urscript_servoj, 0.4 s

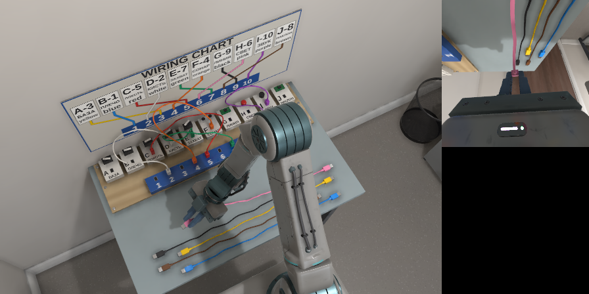R joints 10 41 12 132 68 36 15, 398 149 113, -10 65 -75, -99 -15 -1, 14. Torso joints 589. Base. Camera 41 237 1358, 39 -20 -90, -44 -90 1
servoj([0.1802, 0.7210, 0.2108, 2.3003, 1.1846, 0.6220, 0.2552])
rq_move(223)
set_torso([0.589])
set_base([0.000, 0.000, 0.0000])

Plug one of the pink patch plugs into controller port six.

servoj([-0.1328, 0.4108, -0.0344, 2.2041, 0.6295, 0.7114, 0.8344])
rq_move(255)
set_base([0.000, 0.000, 0.0004])
